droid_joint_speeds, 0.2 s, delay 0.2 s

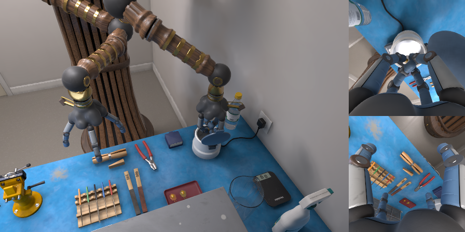R joints -62 66 86 100 -67 -97 -125, 672 -101 177, 0 0 -100, 0 100 0, 195, tips 0 -110 179, 109 0 179, 0 109 179, -109 0 179. L joints -24 95 120 83 -100 -61 141, 752 365 143, 0 0 -100, 96 27 -1, 0, tips 0 21 179, 15 0 179, 0 17 150, -14 0 178. Torso joints 504. Camera 1342 -27 920, -65 25 -72, 34 94 2

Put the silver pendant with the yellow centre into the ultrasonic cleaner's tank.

[0.00, 0.00, 0.00, 0.01, 0.00, 0.00, -0.01, 0.00, 0.000, 0.000, 0.000, 0.000, 0.000, 0.000, 0.000, 0.000, 0.000, 0.000, 0.000, 0.000, 0.02, -0.10, 0.02, -0.07, 0.07, 0.04, 0.01, 1.00, 0.000, 0.000, 0.000, 0.000, 0.000, 0.000, 0.000, 0.000, 0.000, 0.000, 0.000, 0.000, 0.000]
